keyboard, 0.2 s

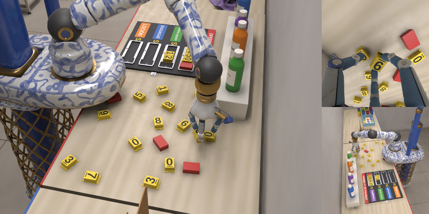R 133 878 825, 0 100 0, -97 0 -25, 47, tips 0 -39 147, 25 11 149, -26 12 149. Base. Camera 945, 0 68 73, 100 0 0

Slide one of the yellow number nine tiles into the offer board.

> a10 r1 w36 q20 x15
